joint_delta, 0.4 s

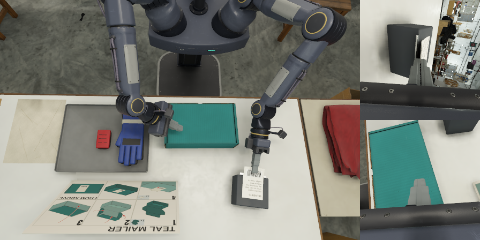R joints -5 45 -12 79 36 57 75, 583 -92 952, 10 66 -74, 99 -16 -1, 0. L joints 14 57 12 90 -4 -34 60, 723 192 891, 93 -11 -36, 36 -4 93, 0. Torso joints 507. Base. Camera 809 -113 1741, -31 3 -95, 0 100 3

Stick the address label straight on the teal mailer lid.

R500499500501500500500500 L468410490587564487482501 B500500500
